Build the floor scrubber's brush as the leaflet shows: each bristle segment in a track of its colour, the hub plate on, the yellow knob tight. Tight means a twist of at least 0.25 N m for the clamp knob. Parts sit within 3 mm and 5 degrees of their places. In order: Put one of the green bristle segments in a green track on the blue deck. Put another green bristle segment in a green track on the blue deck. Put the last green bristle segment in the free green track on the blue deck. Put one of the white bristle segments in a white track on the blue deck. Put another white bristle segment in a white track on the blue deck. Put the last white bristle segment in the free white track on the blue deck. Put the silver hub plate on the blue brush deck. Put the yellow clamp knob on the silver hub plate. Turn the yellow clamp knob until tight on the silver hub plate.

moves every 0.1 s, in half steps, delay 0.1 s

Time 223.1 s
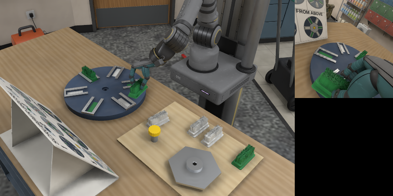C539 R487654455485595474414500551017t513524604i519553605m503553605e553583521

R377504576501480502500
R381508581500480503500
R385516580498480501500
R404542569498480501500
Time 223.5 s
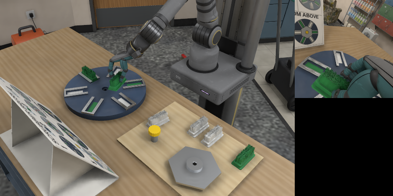C539 R466654468488595473408500540017t513524604i519553605m503553605e548583524

R426570555500482500500
R455584533500484500500
R478580517500488500500
R492556506
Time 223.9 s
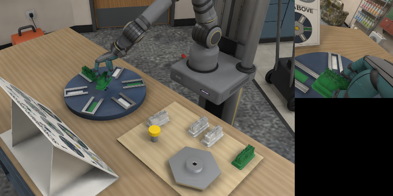C539 R455663476491595472405500532017t513524604i519553605m503553605e543584523

Rt506536481
R500512500
hold
hold
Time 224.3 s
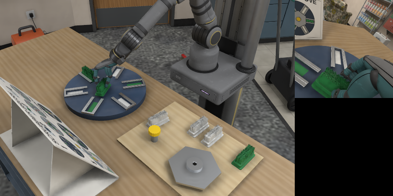C539 R454670477492595471404500528017t514524604i519553605m503553605e541586522

hold
R498504501505500504500
R500508500509500506500e495502494
R499510496509498506500
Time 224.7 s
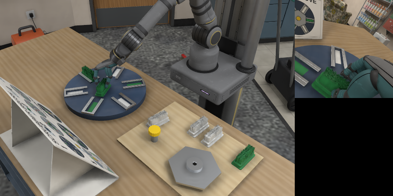C539 R454670477491596472404499529017t514524604i519553605m503553605e541586521

R498508491
R495504486
R494502482
R493502480
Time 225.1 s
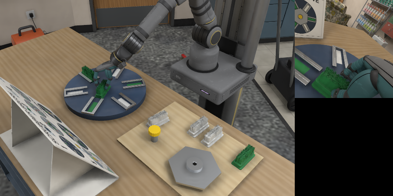C539 R454671476489596475404496528016t514524604i519553605m503553605e540586520

R494502482
R495502486
hold
hold
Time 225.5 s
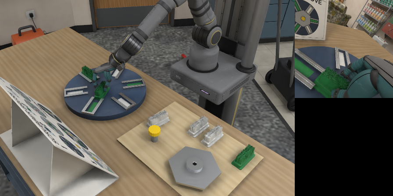C539 R453671473489596476404496528016t515524604i519553605m503553605e539587519

hold
hold
R496502488
R492502476
R485502456t503536482i498474487m501487495
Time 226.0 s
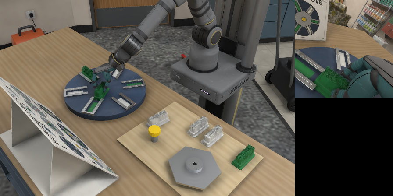C539 R452671472489596475404496528016t515524604i519553605m503553605e538588518

R481502444
R478502434
R477502430
R479502436500500500500
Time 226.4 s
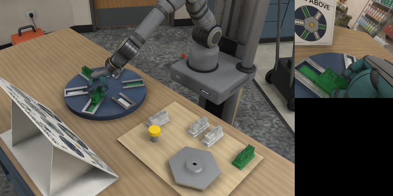C539 R450671464489596476404496528017t514524604i517553605m504553605e535590515

R483502448
R487502462
R492502476
R494502485
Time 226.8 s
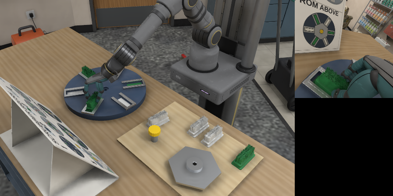C539 R448671456489596476404496528017t514524604i517553605m504553605e532594510

hold
hold
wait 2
R498502497
R498502494
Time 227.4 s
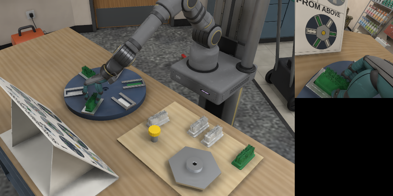C539 R447671454489596476404496528017t513524604i517553605m504553605e531595509

hold
hold
hold
R499500498t502520493i500486495m500493497
Rt501500500i500499500m500499500
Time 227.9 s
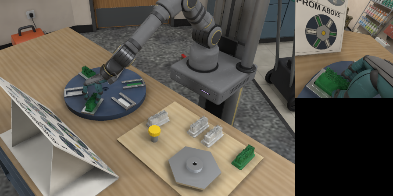C539 R447671454489596476404496528017t513524604i517553605m504553605e531596509

R500498500t500499500i500501500m500501500
R500494500t500499500i500502500m500502500
R501478502t500499500i500502500m500502500
R501460502502496499500t500498500i500502500m500503500
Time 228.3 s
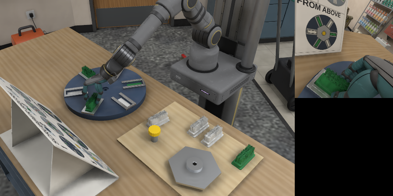C539 R447671454489596476404496528022t512521604i517555606m504555606e531595509

R508440497504484499500t501493500i500508500m500508500
R519430488508470497500t500493500i500509500m500509500
R541440475510458497500t500495500
R561456465510452497500i501503500
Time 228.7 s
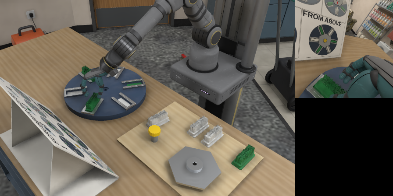C539 R450661453493597478401496516037t513514604i517564606m504564606e533592513

R577474455512448499500
R581482452512448499500
R586488451513448500500
R586490451513450500500
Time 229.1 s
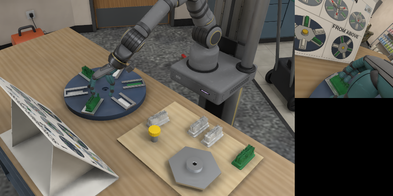C539 R462658446499599483401496487039t512514604i518565606m504565606e537589516

R586490451511450502500
R586490451511450502500
R589492451512448503500
R590492453512448503500
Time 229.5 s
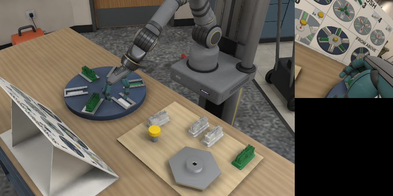C539 R476656438501599490408497461039t512514604i518565606m504565606e541587518

R590494453511448504500
R588496454511450504500
R588496454509450506500
R589496456510450507500
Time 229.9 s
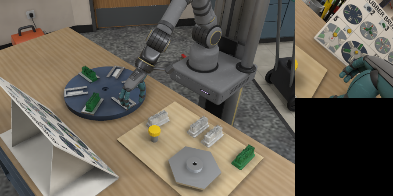C539 R491655431500600496423497437039t512514604i518565606m504565606e543586518

R589496456509448508500
R591498457509448508500e500500500
R591500457509448508500
R591500457507450510500
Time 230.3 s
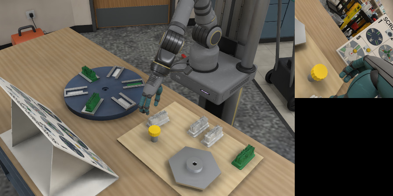C539 R503655425496600500441497420039t512514604i518565606m504565606e544585518

R593500458507450510500
R593500458504450509500
R593502461504448509500
R591504462504448509500
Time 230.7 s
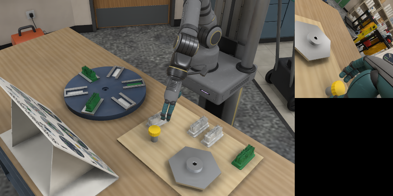C539 R520655418489599502468498405039t512514604i518565606m504565606e544586516

R591504462503448510500
R593504461501450512500
R593506461501450512500
R593506463501450512500
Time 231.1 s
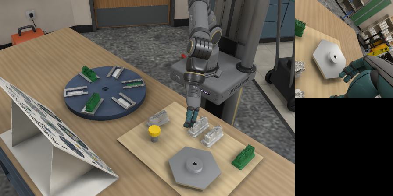C539 R534656411482598499496499400039t512514604i518565606m504565606e544587513

R593508463501448512500
R594508465498448511500
R592510466497448512500
R592508466496450511500
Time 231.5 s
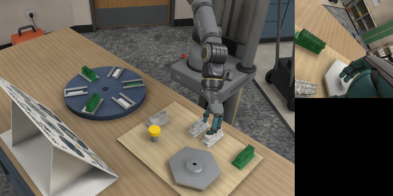C539 R549658405477597494524499403039t512514604i518565606m504565606e543590508

R592510466496450511500
R593510468496450511500
R592512469496448511500
R590512470494450509500
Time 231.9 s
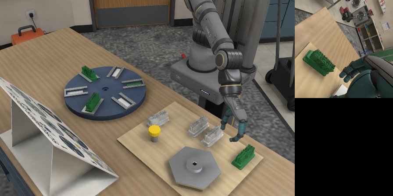C539 R563659400473595485549500413039t512514604i518565606m504565606e542594502

R578512474494456509500e490536460
R563508478495464506500
R540506487495476504500
hold
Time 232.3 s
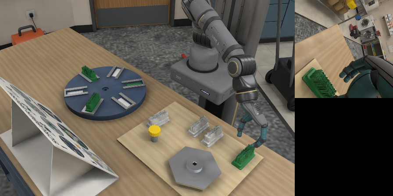C539 R575661396473594477567501426039t512514604i518565606m504565606e541599496

R508500497
hold
hold
hold
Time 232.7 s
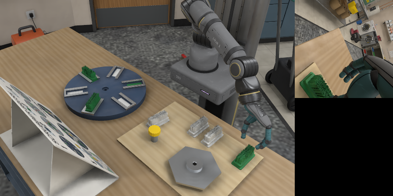C539 R576661395474593475569500427039t512514604i518565606m504565606e541600496

R490516497
R486534491
R482554489
R484564489
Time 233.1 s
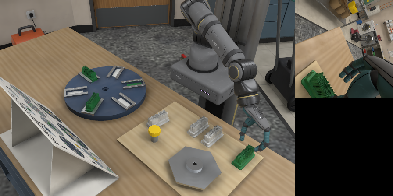C539 R575664394474593475568500427039t512514604i518565606m504565606e540600495

R490560493
R494550499
R497530500
R498516501
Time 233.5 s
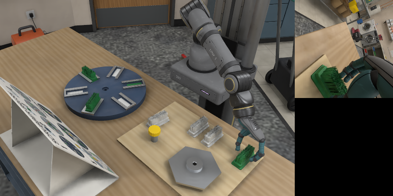C539 R573674393474593476568500427039t512514604i518565606m504565606e540604492

hold
hold
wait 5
R500496503
hold
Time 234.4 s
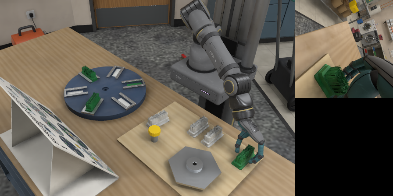C539 R573675393474593475568500427039t512514604i518565606m504565606e540604492

hold
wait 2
Rt500506500i500494500m500494500
hold
Ri500494500m500494500
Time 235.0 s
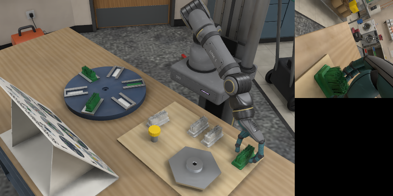C539 R573674393474593475568500427036t513515604i518563606m504564606e540604492

Rt500504500i500494500m500494500
Rt500504500i500494500m500494500
Rt500504500i500493500m500494500
Rt500504500i500493500m500494500
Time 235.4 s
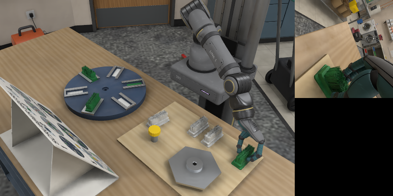C539 R573674393474593475568500427022t513521605i518555606m504555606e540604492

Rt501508498i499494498m500497498
Rt502523492i499486494m500494496
Rt504536483i499478489m500490494
Rt505538481i499476488m500488494
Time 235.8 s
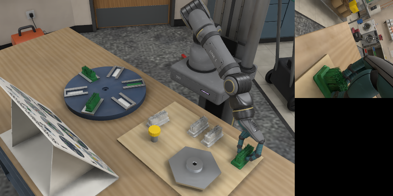C539 R573674393474593475568500427018t513522604i518552606m504553605e540604492

Ri499474487m501486494
hold
Ri499474487
hold
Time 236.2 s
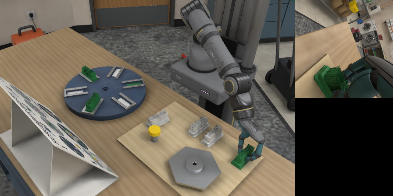C539 R573674393474593475568500427017t513523604i518552605m504553605e540604492

hold
R498468501
R492436503500502500500
R471408512500506500500
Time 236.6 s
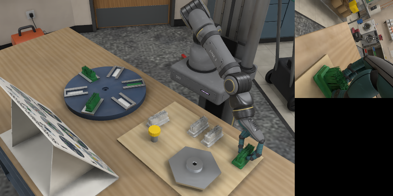C539 R573671393474593475568500427017t513523604i519552605m505553605e540603493

R444400522500510500500
R411420539500512500500
R387446549500514500500
R371470558500514500500
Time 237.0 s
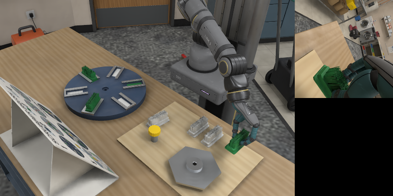C539 R562658398473593477564500423017t513523604i519552605m505553605e536597501

R365480563500514500500
R364484569501514502500e453484580
R365486573503514500500e455490581
R369488578503514500500
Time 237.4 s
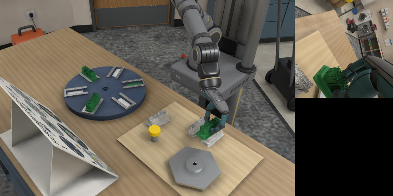C539 R541655408471593479558500418017t513523604i519552605m505553605e529594514

R371490581502514499500
R373490584500514500500
R373492587500514500500
R375494590500514500500
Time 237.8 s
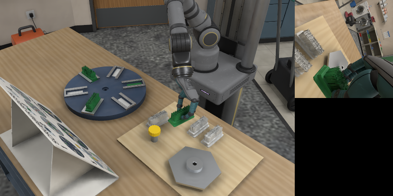C539 R523654419469593481552500415017t513523604i519552605m505553605e525594524

R379496592502514499500
R382496596502514499500
R384498599500514500500
R386498602501514502500
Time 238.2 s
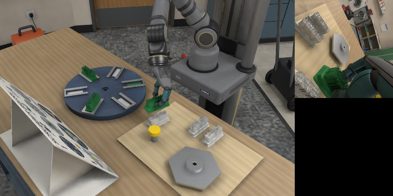C539 R504653434468593484546500411017t513523604i519552605m505553605e521595537

R390500604501514502500t506537481
R392502606503514500500e492526576
R394504609500516500500
R395504610500516500500
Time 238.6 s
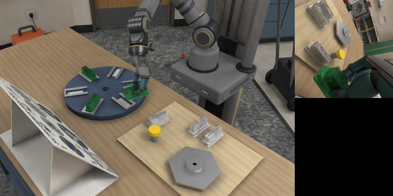C539 R485653452467593486538500407017t513523604i519552605m505553605e519599553

R399506612500514500500
R403506614502514499500
R406514615502514499500
R416538605502514499500
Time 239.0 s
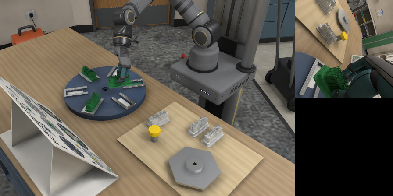C539 R471654468466593489532500405017t513523604i519552605m505553605e519603561

R431566589501514502500
R454580559501512502500
R475580534
R490556513500506500500
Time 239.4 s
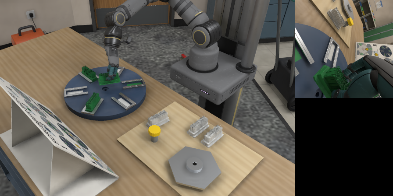C539 R460665482465593491524500403017t513523604i519552605m505553605e518608568

R497532502
hold
hold
hold
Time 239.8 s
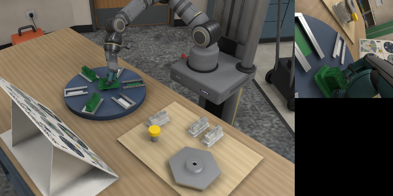C539 R459669482465593492523500403017t513523604i519552605m505553605e518609568

R500500500
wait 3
R502500499
hold
hold
R499500498
hold
hold
R500500500
R502502499
R506508498499502498500
R509510498499504498500
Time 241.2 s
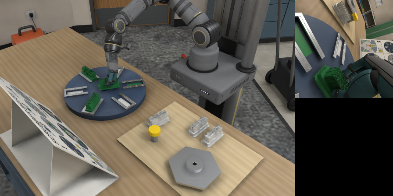C539 R460670482465593492523500403017t513523604i519552605m505553605e518609568

R512510499
R513506500
R517504502t507537480m499486494
R518502504
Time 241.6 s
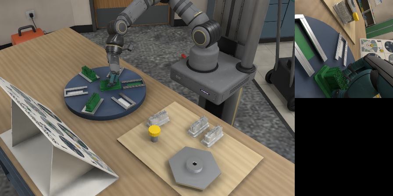C539 R461671482465594492521499402017t513523604i519552605m505553605e518609569

R518500504
R515502504
hold
R507500500
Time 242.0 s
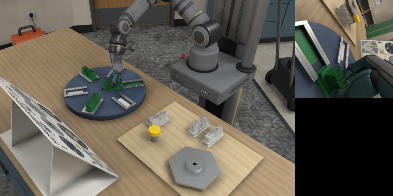C539 R464671483465593492521499402017t514523604i518552605m503552605e520608570

hold
hold
hold
R511502502
